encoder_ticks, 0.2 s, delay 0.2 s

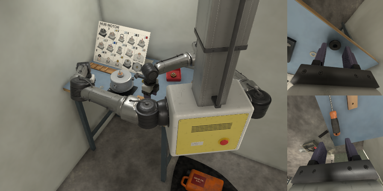R joints 91 -12 -92 95 91 -87 -126, 333 194 949, 0 0 -100, 80 -60 0, 52. L joints 88 59 -110 61 100 -71 -6, 564 574 838, 0 0 -100, 9 100 0, 45. Torso joints 273. Base. Camera -666 279 1922, 72 -3 -69, -9 -100 -4
3086,1910,996,3132,3082,1056,617,52,3051,2724,794,2738,3191,1242,1982,45,273,0,0,2048

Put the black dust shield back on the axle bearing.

3086,1910,996,3132,3082,1056,617,52,3046,2722,796,2735,3190,1248,1982,45,273,0,0,2048
